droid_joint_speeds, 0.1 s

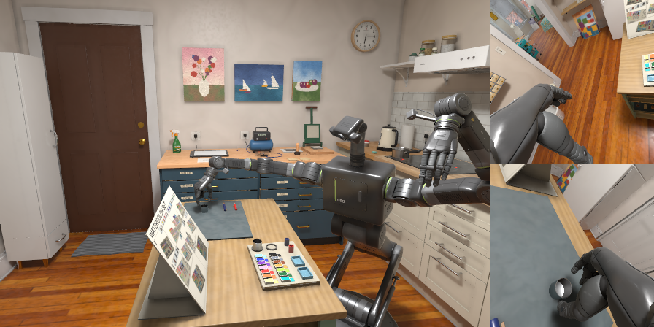R joints 131 98 -109 78 95 -65 -17, 424 -661 67, -1 1 -100, 100 -6 -1, 36, tips 15 12 124, 15 82 125, 6 44 74, -10 40 66, -21 39 60. L joints 139 60 -65 95 93 -115 35, 413 340 398, 0 0 -100, -100 0 0, 96, tips 15 12 123, 21 -106 124, 4 -106 125, -13 -107 122, -28 -104 102. Torso joints 164. Base. Camera 1378 493 632, -72 -65 -23, -67 74 0

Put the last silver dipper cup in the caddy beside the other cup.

[0.01, 0.02, 0.01, 0.00, 0.05, 0.01, -0.07, 0.62, 0.000, 0.000, 0.000, 0.000, 0.000, 0.000, 0.000, 0.000, 0.000, 0.000, 0.000, 0.000, 0.000, 0.000, 0.000, 0.00, 0.00, 0.00, 0.00, 0.00, 0.00, 0.00, 0.00, 0.000, 0.000, 0.000, 0.000, 0.000, 0.000, 0.000, 0.000, 0.000, 0.000, 0.000, 0.000, 0.000, 0.000, 0.000, 0.000, 0.000, 0.000, 0.00]
